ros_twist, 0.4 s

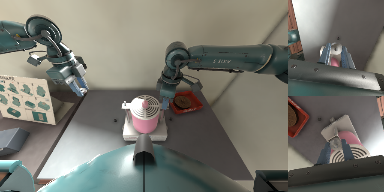R 379 -93 233, -1 -1 -100, -95 33 0, 30. L 403 255 288, 0 0 -100, 99 -14 0, 28. Base. Head 0 46. Camera 110 0 557, 70 0 -72, 0 -100 0

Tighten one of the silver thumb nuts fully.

right_twist: {linear: {x: 0.001, y: 0.001, z: 0.000}, angular: {x: 0.00, y: -0.01, z: -0.85}}
right_gripper: {position: 0.001}
left_twist: {linear: {x: 0.000, y: 0.000, z: 0.000}, angular: {x: 0.00, y: 0.00, z: 0.00}}
left_gripper: {position: 0.001}
cmd_vel: {linear: {x: 0.000, y: 0.000}, angular: {z: 0.000}}
head: {pan: 0.00, tilt: 0.00}
